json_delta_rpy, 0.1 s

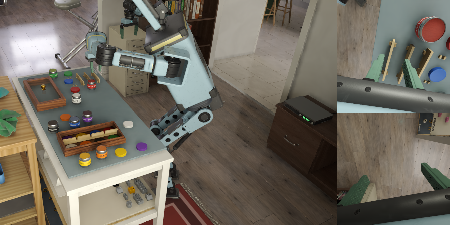R 332 -421 181, 0 -1 -100, 73 69 -1, 110. L 501 -33 88, -1 -1 -100, 85 53 -1, 40. Base. Camera 196 1954 1072, -7 -84 -53, -100 2 9

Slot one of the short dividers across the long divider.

{"left": {"position": {"x": 0.7, "y": -2.3, "z": -3.7}, "rotation": {"roll": 0.0, "pitch": 0.1, "yaw": -0.4}}}
